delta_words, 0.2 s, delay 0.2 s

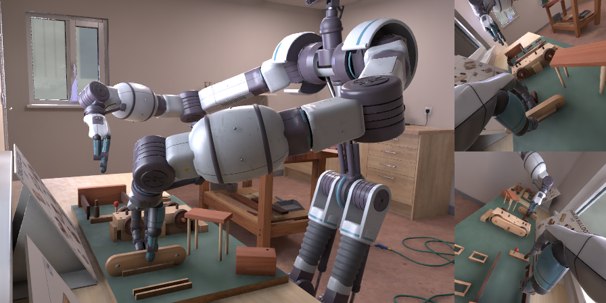R -401 258 1302, 2 100 -1, 30 -2 -95, 41, tips 22 16 153, 22 100 155, 9 54 93. L -172 367 877, 0 100 0, 47 0 -88, 24, tips 22 -35 153, 33 -80 154, 9 -80 154. Base. Camera 437, 0 15 99, 100 -3 0

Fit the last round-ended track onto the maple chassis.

R right 0 close 1t500500500m500500500 L down 1 close 9t500494500i500504500m500504500 B500500500
